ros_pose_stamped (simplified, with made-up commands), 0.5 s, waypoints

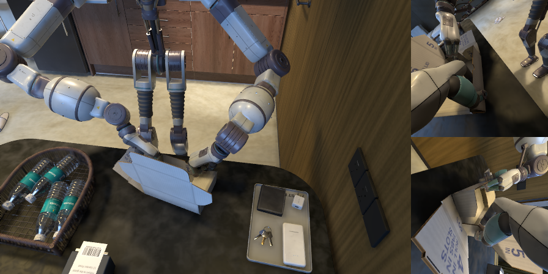R 621 65 61, 64 -7 -77, 11 99 1, 0, tips 22 49 153, 25 66 154, 9 56 78. L 576 289 36, 0 12 -99, 2 99 12, 0, tips 35 -56 149, 23 -79 153, 9 -56 79. Base. Camera 1260 336 910, -72 -5 -70, -7 100 0
right_pose: {position: {x: 0.6213, y: 0.0653, z: 0.0610}, orientation: {x: 0.053, y: 0.938, z: -0.015, w: 0.342}}
right_gripper: {position: 0.0000}
right_thumb: {thumb_x: 0.0224, thumb_y: 0.0492, thumb_z: 0.1526}
right_index: {index_x: 0.0253, index_y: 0.0661, index_z: 0.1541}
right_middle: {middle_x: 0.0086, middle_y: 0.0561, middle_z: 0.0785}
left_pose: {position: {x: 0.5761, y: 0.2887, z: 0.0355}, orientation: {x: -0.012, y: -0.998, z: -0.059, w: 0.000}}
left_gripper: {position: 0.0000}
left_thumb: {thumb_x: 0.0354, thumb_y: -0.0562, thumb_z: 0.1488}
left_index: {index_x: 0.0234, index_y: -0.0786, index_z: 0.1534}
left_middle: {middle_x: 0.0091, middle_y: -0.0557, middle_z: 0.0787}
base: {forward: 0.0000, left: 0.0000, turn_left: 0.000}

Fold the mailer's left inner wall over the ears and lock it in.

right_pose: {position: {x: 0.6236, y: 0.0639, z: 0.0594}, orientation: {x: 0.054, y: 0.937, z: -0.017, w: 0.343}}
right_thumb: {thumb_x: 0.0286, thumb_y: 0.0714, thumb_z: 0.1436}
right_index: {index_x: 0.0292, index_y: 0.0435, index_z: 0.1436}
right_middle: {middle_x: 0.0086, middle_y: 0.0561, middle_z: 0.0784}
left_pose: {position: {x: 0.5738, y: 0.2901, z: 0.0355}, orientation: {x: -0.027, y: -0.997, z: -0.069, w: 0.002}}
left_gripper: {position: 0.0231}
left_thumb: {thumb_x: 0.0184, thumb_y: -0.0256, thumb_z: 0.1534}
left_index: {index_x: 0.0222, index_y: -0.0852, index_z: 0.1549}
left_middle: {middle_x: 0.0087, middle_y: -0.0545, middle_z: 0.0908}
